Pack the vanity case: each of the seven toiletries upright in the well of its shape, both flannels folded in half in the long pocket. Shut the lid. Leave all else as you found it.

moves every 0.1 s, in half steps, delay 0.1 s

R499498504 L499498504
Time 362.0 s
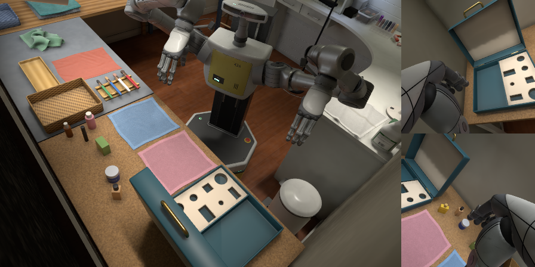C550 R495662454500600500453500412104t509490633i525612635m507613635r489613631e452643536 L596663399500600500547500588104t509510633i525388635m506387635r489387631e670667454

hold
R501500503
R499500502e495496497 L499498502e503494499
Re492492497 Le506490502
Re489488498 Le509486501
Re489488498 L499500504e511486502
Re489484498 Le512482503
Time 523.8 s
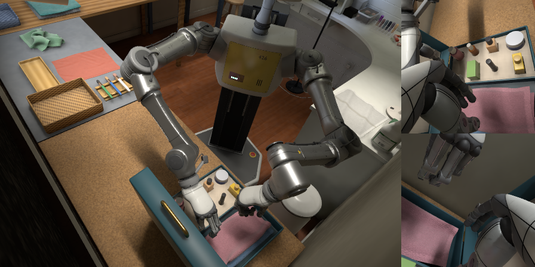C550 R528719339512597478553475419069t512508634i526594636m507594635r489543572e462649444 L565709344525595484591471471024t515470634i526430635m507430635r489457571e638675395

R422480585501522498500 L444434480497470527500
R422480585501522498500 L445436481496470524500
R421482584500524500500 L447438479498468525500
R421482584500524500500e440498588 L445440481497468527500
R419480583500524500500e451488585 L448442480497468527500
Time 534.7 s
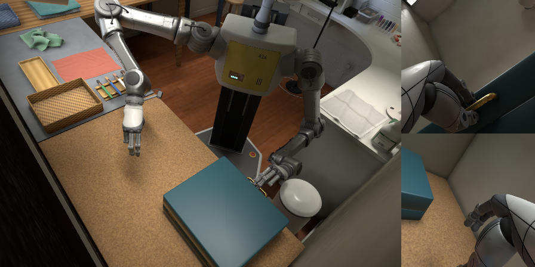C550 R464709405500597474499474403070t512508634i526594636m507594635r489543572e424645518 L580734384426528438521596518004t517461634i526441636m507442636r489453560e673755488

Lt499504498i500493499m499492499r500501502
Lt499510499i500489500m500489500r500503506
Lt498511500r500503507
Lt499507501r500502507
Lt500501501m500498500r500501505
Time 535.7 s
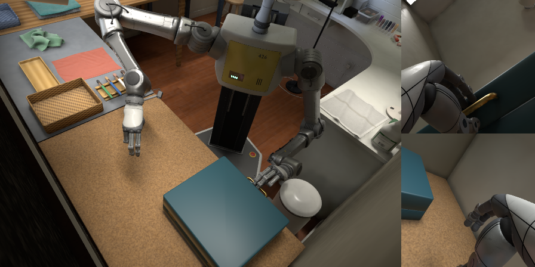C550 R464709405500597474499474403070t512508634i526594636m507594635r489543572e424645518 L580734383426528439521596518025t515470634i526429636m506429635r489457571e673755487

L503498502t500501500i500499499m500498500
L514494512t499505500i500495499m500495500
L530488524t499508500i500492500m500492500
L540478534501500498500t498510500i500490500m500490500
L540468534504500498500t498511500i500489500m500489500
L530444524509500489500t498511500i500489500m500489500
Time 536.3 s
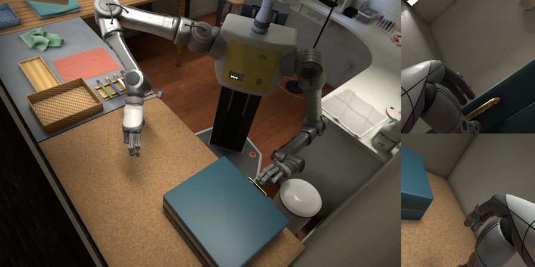C550 R464709405500597474499474403070t512508634i526594636m507594635r489543572e424645518 L585732387426528439522596518040t514477634i526421635m507421635r489457571e677753491

L517420514514500483500t498511500i500489500m500489500
L510414507515500481500t498511500i500489500m500489500
L507424504515500484500t499509500i500491500m500491500
L503452502509500489500
L502478504
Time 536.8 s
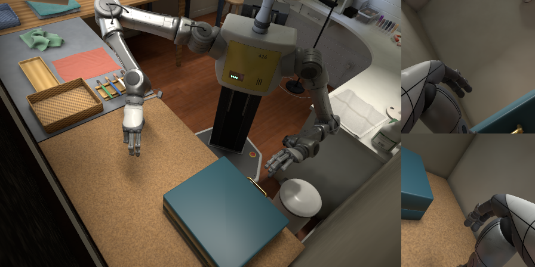C550 R464709404500597474499474403070t512508634i526594636m507594635r489543572e424645518 L589716391431545443534589529074t511494634i526404635m507404635r489457571e689745485

L501496503
hold
hold
L502498501500500500500
hold
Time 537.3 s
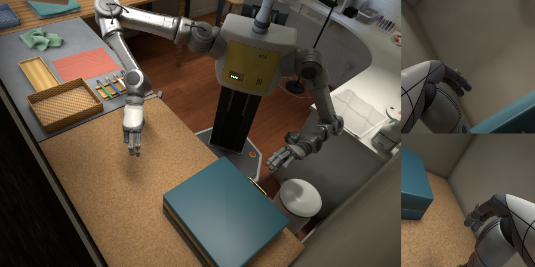C550 R464709405500597474499474403070t512508634i526594636m507594635r489543572e424645518 L589713391432547444536588530079t511496634i526402635m507401635r489457571e691744483

hold
hold
hold
hold
hold
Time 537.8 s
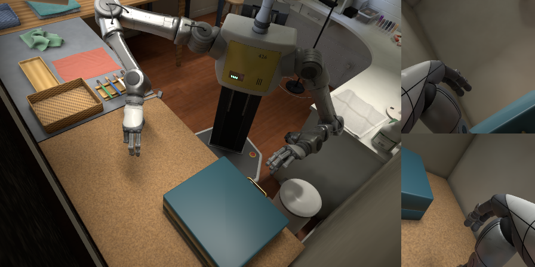C550 R464709405500597474499474403070t512508634i526594636m507594635r489543572e424645518 L589713391432547444536588530079t511496634i526402635m507401635r489457571e691744482

hold
hold
hold
hold
hold
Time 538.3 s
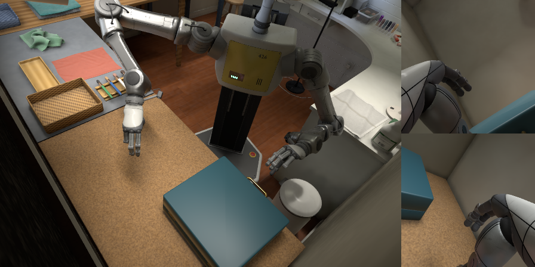C550 R464709405500597474499474403070t512508634i526594636m507594635r489543572e424645518 L589713391432547444536588530079t511496634i526402635m507401635r489457571e691744482

done
